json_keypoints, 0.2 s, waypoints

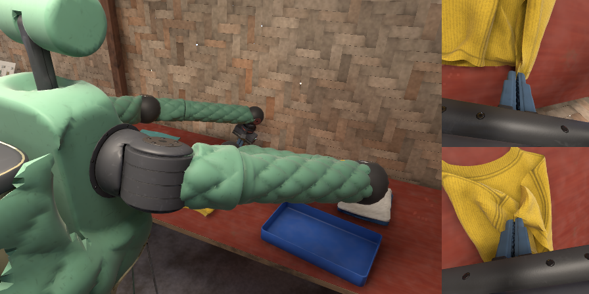R 617 -45 843, 0 46 -89, 6 89 45, 2. L 975 -10 835, 0 38 -92, 5 92 38, 2. Base. Camera -329 -599 1644, 77 40 -49, 47 -89 0
{"right": {"points": [616.1, -99.2, 950.2, 615.9, -54.3, 838.4, 617.1, -34.8, 848.3]}, "left": {"points": [974.9, -55.6, 945.6, 975.4, 0.6, 838.9, 974.2, -19.9, 830.5]}, "base": [0.0, 0.0, 0.000]}

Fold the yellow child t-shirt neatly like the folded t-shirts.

{"right": {"points": [614.7, -109.3, 936.0, 614.7, -62.4, 824.9, 616.1, -40.7, 836.8]}, "left": {"points": [973.7, -64.0, 930.3, 974.4, -3.3, 826.2, 973.2, -22.8, 817.1]}, "base": [0.0, 0.1, 0.000]}
